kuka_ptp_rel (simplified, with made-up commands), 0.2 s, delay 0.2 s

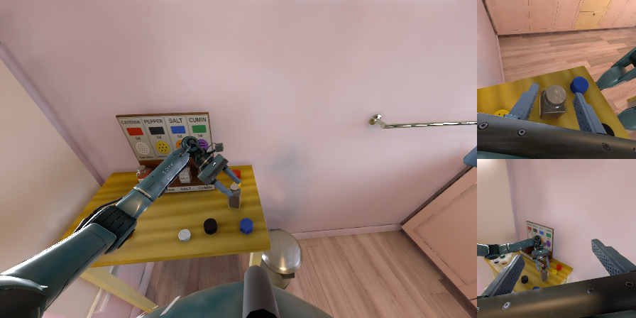R joints 29 39 48 142 -73 91 -7, 300 -256 1368, 67 74 -7, 72 -63 28, 110. L joints 47 20 -34 69 -89 95 -78, 499 64 1010, -27 -75 -60, -94 33 0, 58. Torso joints 504. Base. Camera 115 8 1444, 78 8 -62, 10 -100 0

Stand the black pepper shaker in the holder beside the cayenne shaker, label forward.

L: GRIP(14.1)
